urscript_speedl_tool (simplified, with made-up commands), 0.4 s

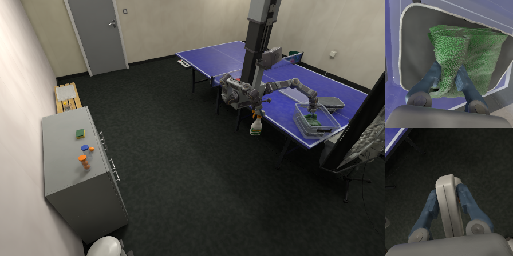R 521 865 1200, 50 87 0, 1 0 -100, 23. L 1233 1216 1631, 17 96 -20, -2 -20 -98, 8. Base. Camera 1227, 1 65 76, 100 -1 0

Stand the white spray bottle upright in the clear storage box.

right: speedl(in_tool([0.000, 0.000, 0.000, 0.00, 0.00, 0.00]), a=5)
right: rq_move(255)
left: speedl(in_tool([-0.004, -0.030, 0.017, -0.02, 0.00, 0.00]), a=5)
left: rq_move(239)
set_base([0.000, 0.000, 0.000])
